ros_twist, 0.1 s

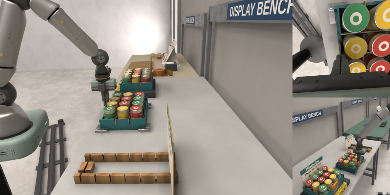R 446 79 81, 0 1 -100, 97 -26 0, 2. Base. Camera 467 -835 449, 18 91 -36, 98 -21 -5

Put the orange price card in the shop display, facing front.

twist: {linear: {x: -0.004, y: 0.001, z: -0.017}, angular: {x: 0.00, y: 0.00, z: 0.00}}
gripper: {position: 0.000}
cmd_vel: {linear: {x: 0.000, y: 0.000}, angular: {z: 0.00}}
